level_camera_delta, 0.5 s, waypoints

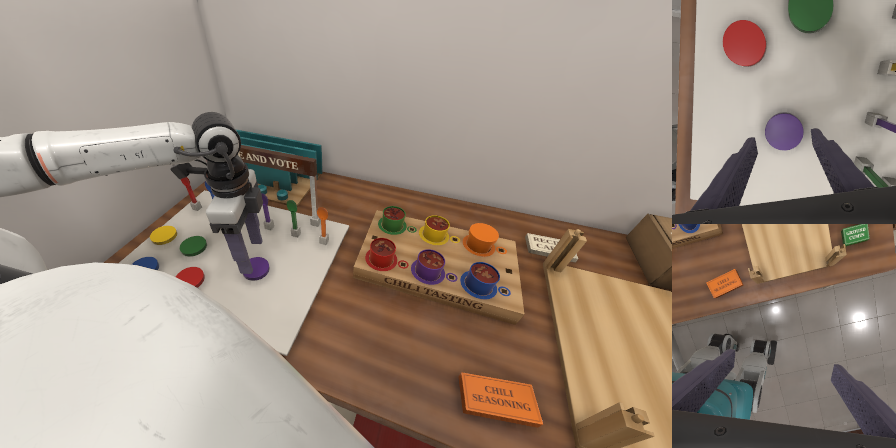R 340 140 -84, 0 100 0, 74 0 -68, 128. L -179 460 414, 1 100 0, 5 0 100, 72. Base. Head 43 42. Camera 527, 0 67 74, 100 0 0

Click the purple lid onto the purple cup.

R500500500 L501543500500500501500 B500500500
